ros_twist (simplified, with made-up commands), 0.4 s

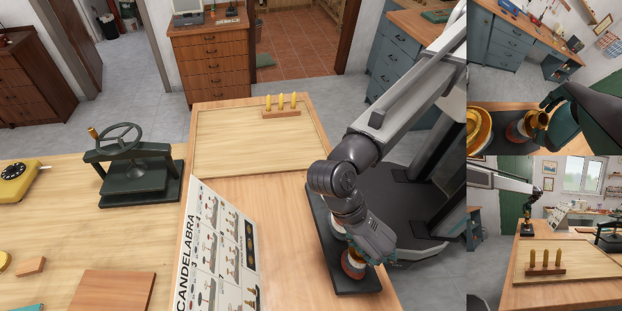R 442 634 941, 0 0 -100, -89 46 0, 39, tips 15 21 122, 24 74 123, 6 75 122, -9 31 79, -18 32 70. Base. Camera 649 913 1532, 17 -67 -72, -98 -15 -9

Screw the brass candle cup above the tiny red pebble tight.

twist: {linear: {x: 0.001, y: 0.001, z: -0.001}, angular: {x: 0.00, y: -0.01, z: 0.00}}
gripper: {position: 0.030}
thumb: {thumb_x: 0.000, thumb_y: 0.012, thumb_z: 0.000}
index: {index_x: 0.000, index_y: -0.017, index_z: 0.000}
middle: {middle_x: 0.000, middle_y: -0.010, middle_z: 0.002}
ring: {ring_x: 0.000, ring_y: 0.000, ring_z: 0.000}
little: {little_x: 0.000, little_y: 0.000, little_z: 0.000}
cmd_vel: {linear: {x: 0.000, y: 0.000}, angular: {z: 0.000}}
